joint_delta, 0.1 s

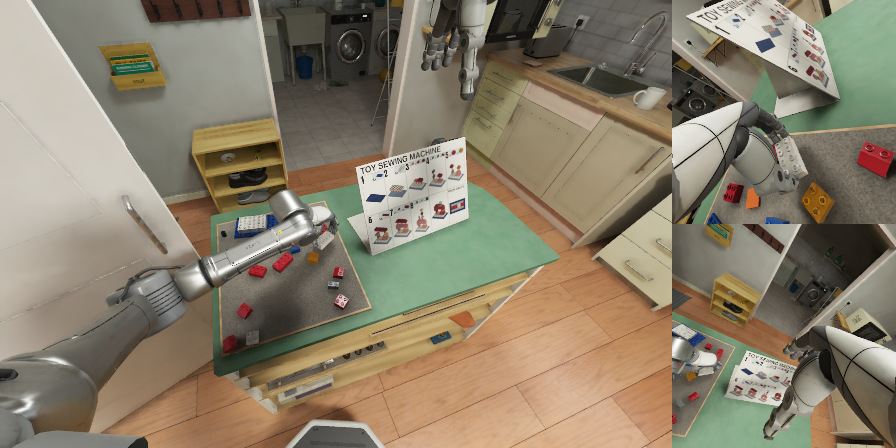R joints 88 59 -39 100 -103 100 -133, 585 -145 590, 0 0 -100, 99 16 0, 104, tips 9 -10 133, 25 112 135, 6 113 135, -11 113 131. L joints 38 27 -51 89 34 -57 21, 681 67 67, 0 0 -100, -80 60 0, 57, tips 13 -15 134, 26 -88 135, 7 -88 135, -11 -45 61. Torso joints 890. Base. Camera 136 2 737, 67 3 -74, 4 -100 0

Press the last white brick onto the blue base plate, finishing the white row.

Rm500500500 L486509544485447472583485t504460490i498521497m500520495r500499499 B500500500
